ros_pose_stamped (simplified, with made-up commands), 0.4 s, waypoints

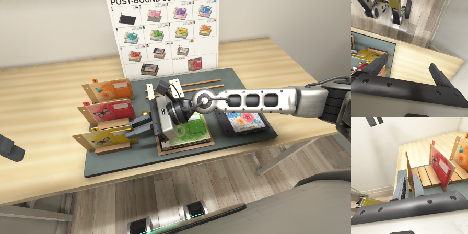R 353 39 880, 5 94 -34, 100 -5 0, 20. L 280 270 1000, 0 0 -100, 0 100 0, 110. Base. Head -15 54. Camera 110 -19 1247, 56 -15 -81, -26 -96 0
right_pose: {position: {x: 0.3532, y: 0.0386, z: 0.8797}, orientation: {x: -0.593, y: -0.564, z: -0.418, w: 0.394}}
right_gripper: {position: 0.0199}
left_pose: {position: {x: 0.2802, y: 0.2698, z: 0.9998}, orientation: {x: 0.001, y: 1.000, z: 0.001, w: 0.001}}
left_gripper: {position: 0.1100}
base: {forward: 0.0000, left: 0.0000, turn_left: 0.000}
head: {pan: -0.268, tilt: 0.947}

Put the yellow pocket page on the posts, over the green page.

right_pose: {position: {x: 0.3536, y: 0.0516, z: 0.8752}, orientation: {x: -0.594, y: -0.564, z: -0.418, w: 0.394}}
right_gripper: {position: 0.0000}
head: {pan: -0.265, tilt: 0.947}
